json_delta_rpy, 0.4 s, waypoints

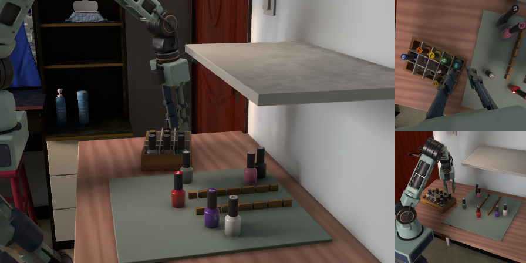R 518 33 146, 15 8 -99, 46 -89 0, 35. Base. Camera 290 -1277 536, 20 93 -30, 98 -21 0

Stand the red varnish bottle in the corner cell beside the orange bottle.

{"arm": {"position": {"x": -36.7, "y": -157.6, "z": -1.5}, "rotation": {"roll": -0.3, "pitch": -0.1, "yaw": -20.9}}}
